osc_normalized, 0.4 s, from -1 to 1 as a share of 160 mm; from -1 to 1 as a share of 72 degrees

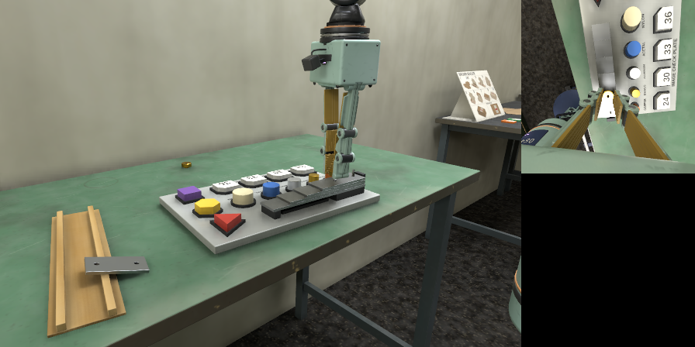R 330 -412 940, 0 0 -100, -30 -95 0, 27. Base. Camera 891 66 1153, -58 -76 -31, -79 61 0

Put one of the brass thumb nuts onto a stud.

[0.000, 0.000, 0.000, 0.000, -0.001, -0.479, 0.84, 0.000, 0.000, 0.000]
